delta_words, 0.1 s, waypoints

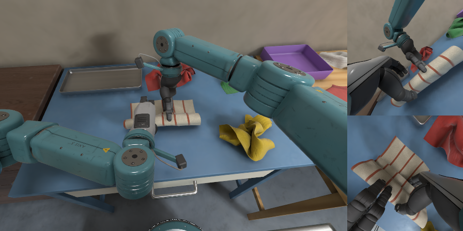R -15 431 302, 8 53 -84, -5 85 53, 47, tips 15 19 124, 21 81 125, 4 81 125. L -69 400 272, -5 87 49, 8 49 -87, 57, tips 15 -11 124, 21 -83 125, 4 -83 125. Base. Head -6 54. Camera 1261, 0 81 58, 100 0 0

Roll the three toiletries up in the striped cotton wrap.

R right 1 up 1 near 1 tipaway 1 close 14t501511498i500494499m500497499 L right 8 down 16 away 8 tipaway 0 open 1t500500500i500500500m500500500 B500500500 E501500
